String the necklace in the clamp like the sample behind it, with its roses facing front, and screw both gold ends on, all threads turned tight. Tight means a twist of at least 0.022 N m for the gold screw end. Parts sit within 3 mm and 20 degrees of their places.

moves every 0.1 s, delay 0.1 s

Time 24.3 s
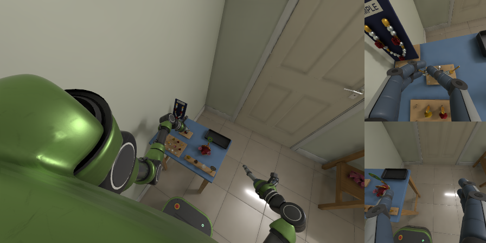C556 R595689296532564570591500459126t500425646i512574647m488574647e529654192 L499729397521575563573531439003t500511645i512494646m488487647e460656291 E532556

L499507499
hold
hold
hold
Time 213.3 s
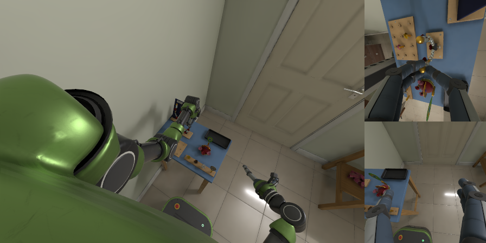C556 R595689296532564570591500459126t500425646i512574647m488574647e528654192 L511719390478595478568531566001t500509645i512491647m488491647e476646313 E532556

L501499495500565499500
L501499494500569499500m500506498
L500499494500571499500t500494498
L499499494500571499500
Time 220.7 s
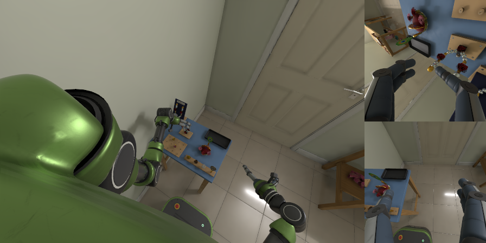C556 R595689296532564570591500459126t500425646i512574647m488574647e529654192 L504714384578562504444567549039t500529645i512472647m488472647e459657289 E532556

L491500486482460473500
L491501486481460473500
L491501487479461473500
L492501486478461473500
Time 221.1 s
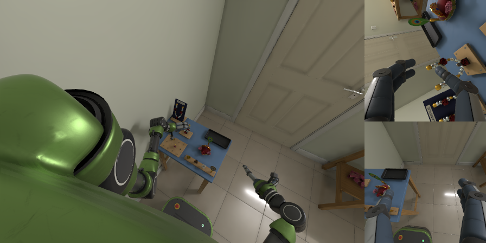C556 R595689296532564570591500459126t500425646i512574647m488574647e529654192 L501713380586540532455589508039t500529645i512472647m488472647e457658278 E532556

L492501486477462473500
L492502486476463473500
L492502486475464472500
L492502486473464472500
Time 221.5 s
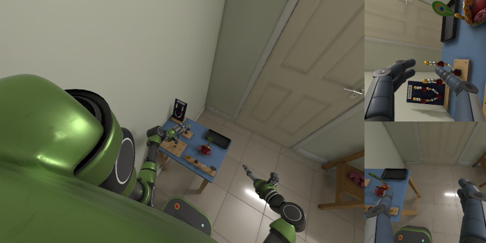C556 R595689296532564570591500459126t500425646i512574647m488574647e529654193 L499714377576527558489595471039t500529645i512472647m488472647e456658267 E532556

L492502486472465472500
L492502487471466472500
L492502487471468472500
L492503487470469472500
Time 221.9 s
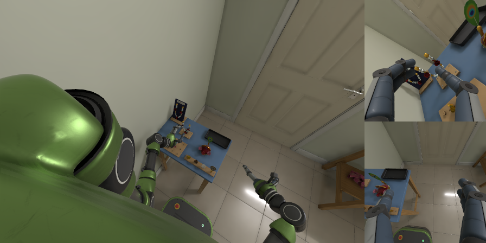C556 R595689296532564570591500459126t500425646i512574647m488574647e529654193 L496714373557528577534578447039t500529645i512472647m488472647e456658259 E532556

L492503487469469471500
L492503488469470471500
L493503488469472471500
L493502489470474473500
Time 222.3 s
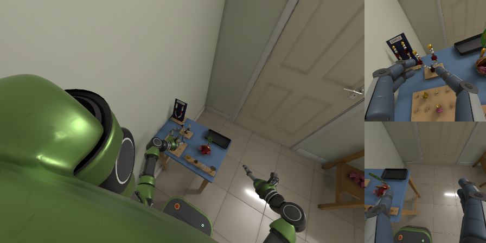C556 R595689296532564570591500459126t500425646i512574647m488574647e529654193 L493716370540540582573541445039t500529645i512472647m488472647e456657253 E532556

L493502491474478476500
L494501492479482480500
L496501494486488487500
hold
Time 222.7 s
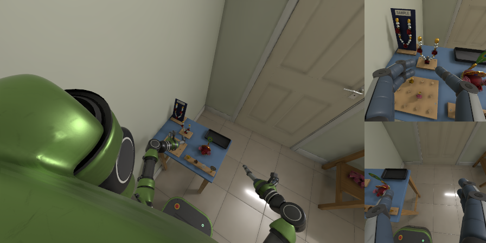C556 R595689296532564570591500459126t500425646i512574647m488574647e529654193 L491717367532554578591505459039t500529645i512472647m488472647e457656250 E532556

hold
hold
hold
hold
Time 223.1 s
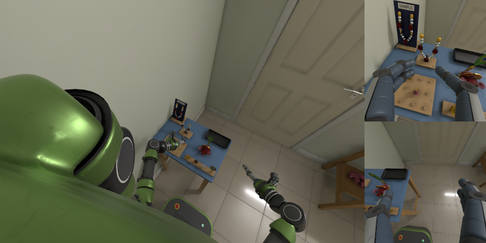C556 R595689296532564570591500459126t500425646i512574647m488574647e529654193 L490717366532556576592500462039t500529645i512472647m488472647e457656249 E532556

hold
hold
hold
hold
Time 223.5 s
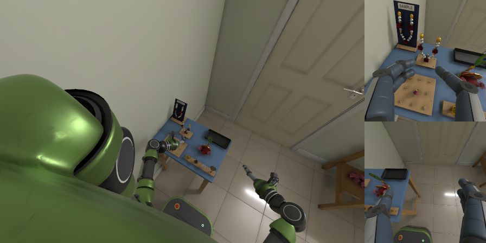C556 R595689296532564570591500459126t500425646i512574647m488574647e529654193 L490717366532556576592500462039t500529645i512472647m488472647e457656249 E532556

hold
hold
hold
hold
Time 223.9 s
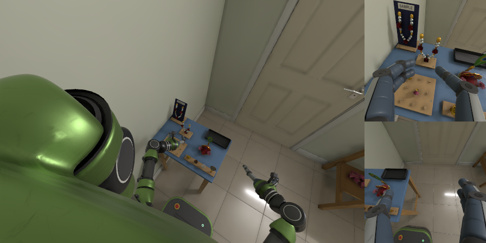C556 R595689296532564570591500459126t500425646i512574647m488574647e529654193 L490717366532556576592500462039t500529645i512472647m488472647e457656249 E532556

done
